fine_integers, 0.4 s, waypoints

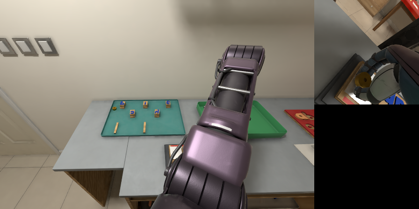R -4 -518 55, 6 -7 -100, -59 80 -9, 27, tips 13 20 104, 19 59 105, 5 60 105, -8 36 47, -18 35 43. Base. Head -59 40. Camera 93 -77 611, 40 -65 -65, -86 -52 0
-442,-51783,5510,-9636,29555,-1332,2682,1307,2014,10385,1889,5905,10492,477,6008,10457,-848,3608,4725,-1814,3473,4302,0,0,0,-10285,7003

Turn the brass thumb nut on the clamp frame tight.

-387,-51781,5561,-21075,22497,-988,2898,1310,1893,10384,1889,6000,10491,478,6018,10459,-844,3458,5221,-1772,3312,4746,9,1,2,-10278,7004
